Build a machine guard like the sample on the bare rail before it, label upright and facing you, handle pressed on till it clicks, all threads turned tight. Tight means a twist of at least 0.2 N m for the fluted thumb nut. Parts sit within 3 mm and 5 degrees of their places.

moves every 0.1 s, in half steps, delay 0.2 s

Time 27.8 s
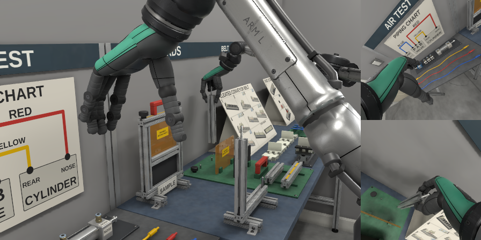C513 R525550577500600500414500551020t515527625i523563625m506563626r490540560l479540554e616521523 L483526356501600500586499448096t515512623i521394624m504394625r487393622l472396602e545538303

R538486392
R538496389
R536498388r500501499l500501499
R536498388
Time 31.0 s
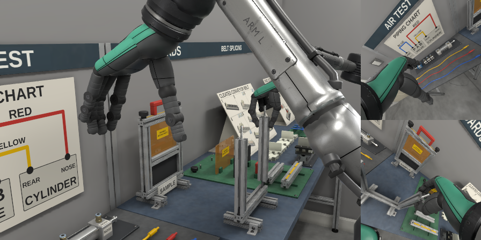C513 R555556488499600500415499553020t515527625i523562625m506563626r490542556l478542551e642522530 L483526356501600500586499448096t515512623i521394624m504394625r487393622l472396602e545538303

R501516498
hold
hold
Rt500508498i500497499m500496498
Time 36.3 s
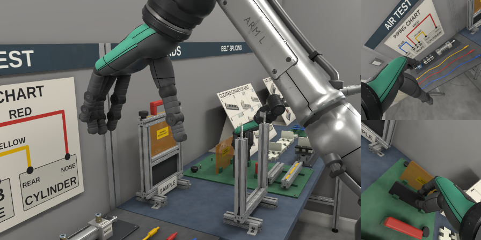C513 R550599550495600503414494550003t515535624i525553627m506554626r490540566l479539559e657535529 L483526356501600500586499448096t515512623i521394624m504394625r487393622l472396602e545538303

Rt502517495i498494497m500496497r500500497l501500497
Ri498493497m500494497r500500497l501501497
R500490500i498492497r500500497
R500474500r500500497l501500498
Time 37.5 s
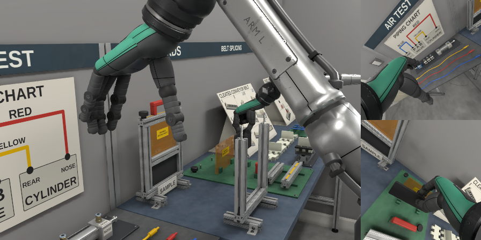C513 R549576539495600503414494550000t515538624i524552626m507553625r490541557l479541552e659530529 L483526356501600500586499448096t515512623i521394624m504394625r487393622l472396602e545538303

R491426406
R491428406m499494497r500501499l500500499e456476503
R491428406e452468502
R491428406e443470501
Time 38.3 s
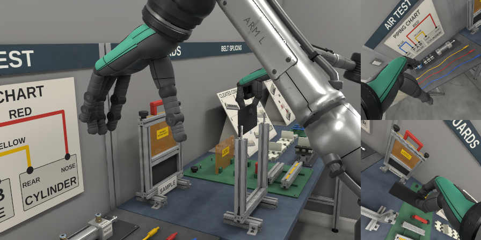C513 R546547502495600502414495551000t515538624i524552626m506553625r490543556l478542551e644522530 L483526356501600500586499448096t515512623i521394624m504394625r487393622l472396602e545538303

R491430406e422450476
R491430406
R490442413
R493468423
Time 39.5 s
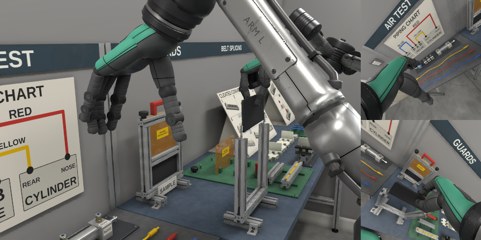C513 R543537469495600502414495552000t515538624i524552626m506553625r490543556l478542551e616510521 L483526357501600500586499448096t515512623i521394624m504394625r487393622l472396602e545538303

hold
hold
R501504498502500501500
R503508497502502504500
R503510497503502505500
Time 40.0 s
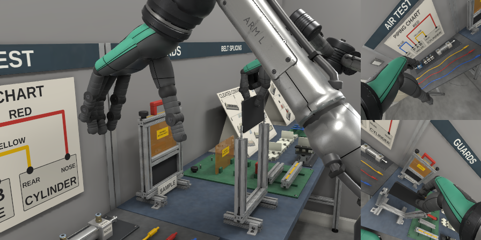C513 R543537469495600502414495552000t515538624i524552626m506553625r490543556l478542551e617510522 L483526356501600500586499448096t515512623i521394624m504394625r487393622l472396602e545538303

R504508498502502504500
R504506498
hold
hold
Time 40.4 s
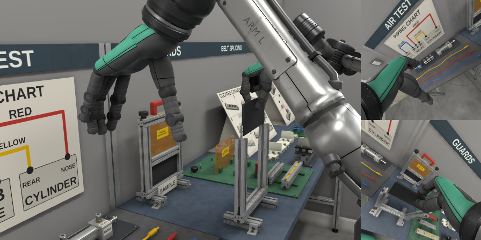C513 R543539468492600504415492552000t515538624i524552626m506553625r490543556l478542551e617511522 L483526356501600500586499448096t515512623i521394624m504394625r487393622l472396602e545538303

R500500500502500501500
hold
hold
R500498500
hold
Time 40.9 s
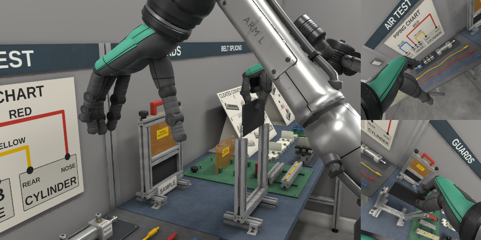C513 R543539468492600505415491552000t515538624i524552626m506553625r490543556l478542551e617511522 L483526356501600500586499448096t515512623i521394624m504394625r487393622l472396602e545538303

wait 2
R501500498
R503506500e504496501
R502510501
R500514500
R500516500
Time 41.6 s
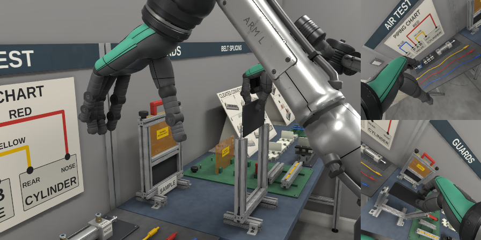C513 R544540468492600505415491552000t515538624i524552626m506553625r490543556l478542551e617511522 L483526356501600500586499448096t515512623i521394624m504394625r487393622l472396602e545538303

R500512500
hold
hold
hold
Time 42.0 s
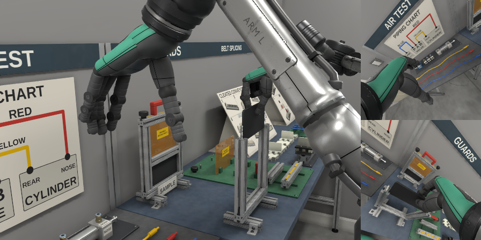C513 R543542468492600505415491552000t515538624i524552626m506553625r490543556l478542551e617512522 L483526356501600500586499448096t515512623i521394624m504394625r487393622l472396602e545538303

R500516500
R500536500
R501562498
R501578498t501514495i499493497
R503594500e504536508
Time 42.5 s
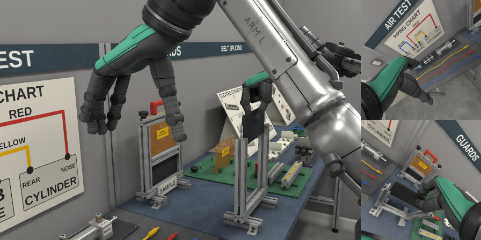C513 R543547468492600505415491552000t515538624i524552626m506553625r490543556l478542551e617513523 L483526356501600500586499448096t515512623i521394624m504394625r487393622l472396602e545538303

R503604500
R501608498
R501604498499498502500
R501590498
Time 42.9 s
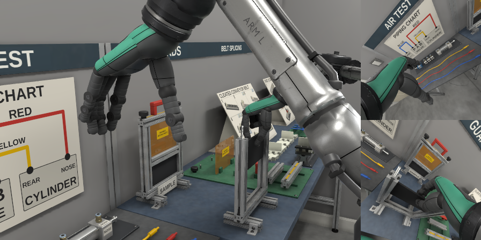C513 R544566468492600505415491552000t515538624i525552626m506553625r490543556l478542551e617520524 L483526356501600500586499448096t515512623i521394624m504394625r487393622l472396602e545538303

R500574500e498530499
R500554500
R500538500
R501528498
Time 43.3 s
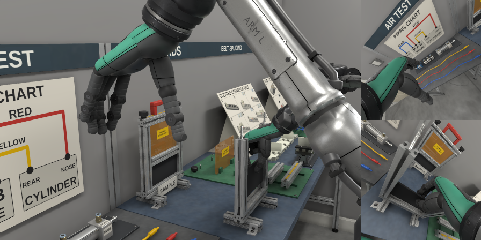C513 R544584468492600504415491552000t515538624i525552626m506553625r490543556l478542551e617529524 L483526356501600500586499448096t515512623i521394624m504394625r487393622l472396602e545538303

R501524498
R500514500
hold
hold
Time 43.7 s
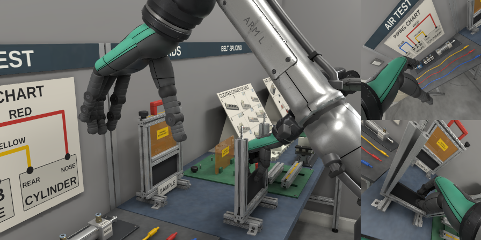C513 R544590468491600504415491552000t515538624i525552626m506553625r490543556l478542551e617532524 L483526356501600500586499448096t515512623i521394624m504394625r487393622l472396602e545538303

hold
R500500500t501507498i499497499m500497499
Rt500499500i500499500m500499500
R500498500i500501500m500501500
Rt500499500i500502500m500502500
Rt500499500i500503500m500503500
Rt500498500i500503500m500503500
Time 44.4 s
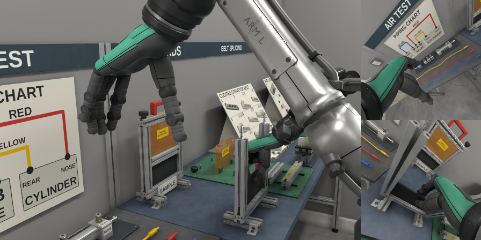C513 R544589468491600504415491552002t515536624i525553626m506554625r490543556l478542551e617533524 L483526356501600500586499448096t515512623i521394624m504394625r487393622l472396602e545538303

Rt500494500i500508500m500506500r500500503l500499503
Rt500496500i499507500m500506500r500499504
Rr500498507l501498506
hold
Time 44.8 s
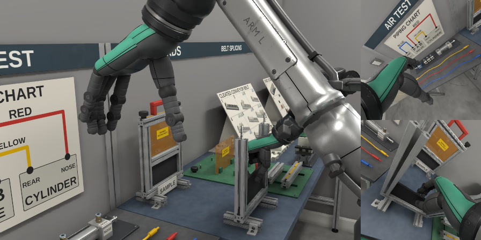C513 R544589468491600504415491552009t515534624i525558626m506558625r490542556l478541551e617533524 L483526356501600500586499448096t515512623i521394624m504394625r487393622l472396602e545538303

R502490501t500496500i500504499m500504500r500500503l500500503
R502476501t500490500i500509499m500510500r500500502l500500502
R500454500t500490500i500509500m500510500r500500502
R500434500e500466500
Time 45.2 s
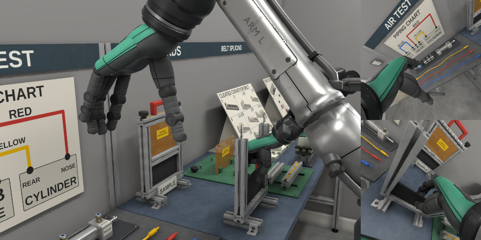C513 R544589468492600504415491552018t515531624i524563626m506563625r490541563l478539557e617532524 L483526356501600500586499448096t515512623i521394624m504394625r487393622l472396602e545538303

R500416500r500500502l501500501e500456497
R500400500i500501500e503452500
R500390500e503448497
R502386501
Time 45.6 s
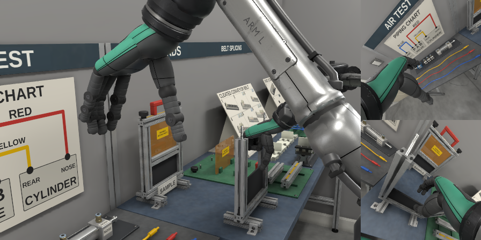C513 R544577468491600504415490552036t515521624i524572626m507573625r490541565l478539559e617527524 L483526356501600500586499448096t515512623i521394624m504394625r487393622l472396602e545538303

R500382503
R501384506
R511412524502500501500
R529456557503500503500
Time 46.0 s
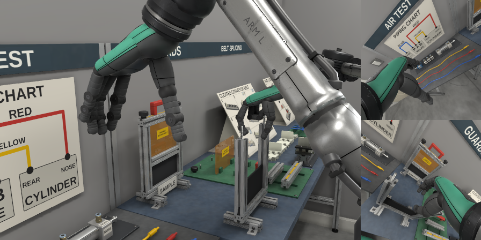C513 R544554468491600504415490552037t515521624i524573625m507573625r490541566l479539559e618517524 L483526356501600500586499448096t515512623i521394624m504394625r487393622l472396602e545538303

R545504585503500503500e603522534
R552532595502500504500e626532532
R552546595502500504500
R550548594502500504500
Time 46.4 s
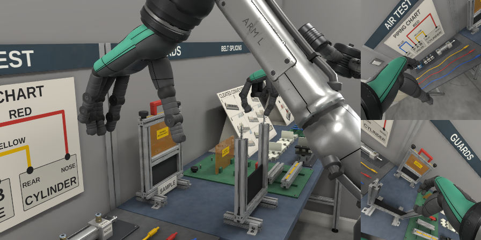C513 R548544478490599506415488552037t515521624i524573625m507573625r490541566l479539559e629515527 L483526356501600500586499448096t515512623i521394624m504394625r487393622l472396602e545538303

R545548595503500503500
R541548597503500503500
R543548596503498502500
R550548594502498504500
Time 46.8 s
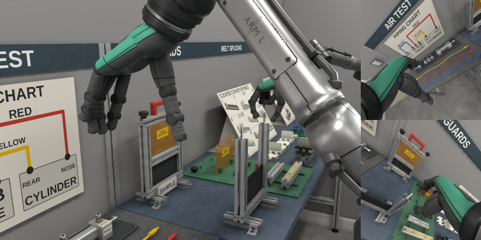C513 R558553497487599507415485551037t515521624i524573625m507573625r490541566l479539559e655523529 L483526356501600500586499448096t515512623i521394624m504394625r487393622l472396602e545538303

R554550589502500504500
R552556585502500504500
R543566578502500504500
R534582566502500504500
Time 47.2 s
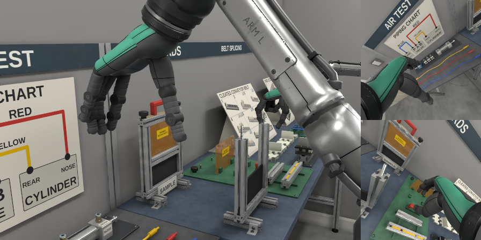C513 R567563516485599508415483550037t515521624i524573625m507573625r490541566l479539559e678527522 L483526356501600500586499448096t515512623i521394624m504394625r487393622l472396602e545538303

R525594548503500505500
R515602530
R507600513503500503500
R502588504
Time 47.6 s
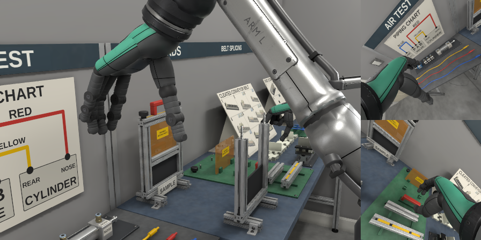C513 R575578529482598510416479550037t515521624i524573625m507573625r490541566l479539559e689527516 L483526356501600500586499448096t515512623i521394624m504394625r487393622l472396602e545538303

R500570500500500503500
R500552500500500503500
R501534498
hold
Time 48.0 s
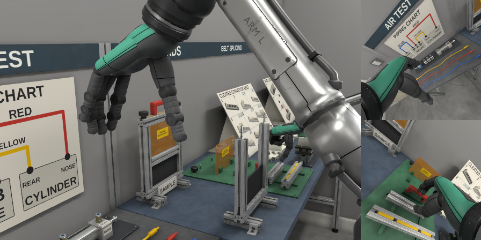C513 R576596531480598510416478549037t515521624i524573625m507573625r490541566l479539559e687528517 L483526356501600500586499448096t515512623i521394624m504394625r487393622l472396602e545538303

R500502500
hold
hold
hold
R498516499t500503500i500497500m500498500
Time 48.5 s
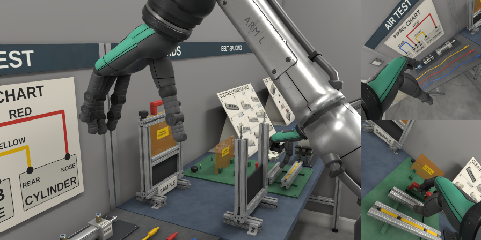C513 R576601531480597511416477549037t515521624i524573625m507573625r490541566l479539559e685529518 L483526356501600500586499448096t515512623i521394624m504394625r487393622l472396602e545538303

R497532500501500498500t500505500i500495500m500495500
R497542500t500505500i500495500
R501542498t501500500i500495500m500496501
R503544500t500498500i500495500m500497501
Ri500495500m500497501
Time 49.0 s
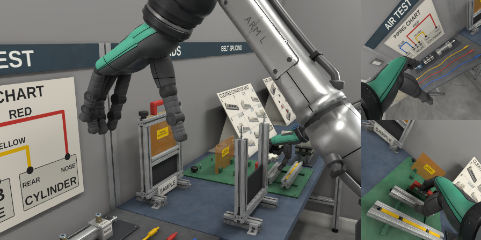C513 R575603531479597513416475549029t515524624i524568625m506569624r490541566l479539559e684529519 L483526356501600500586500448096t515512623i521394624m504394625r487393622l472396602e545538303

R500542503t500499500i500494500
Ri500494500
Ri500494500
Ri500494500m500499501
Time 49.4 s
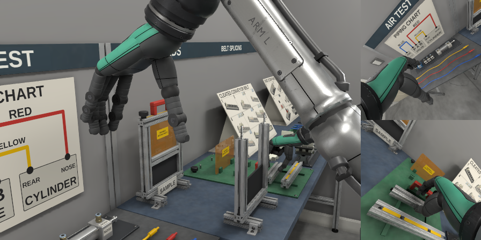C513 R575604531476596515417472548029t515523624i524562626m506571625r490541566l479539559e684530519 L484526355501600501586500448096t515512623i521394624m504394625r487393622l472396602e545538303

Ri500494500m500501500
Rt500501500i500495500
Rt500506499i499498498m501498500r500500499
Rt501509499i499498498m501497501r500500497l500500498
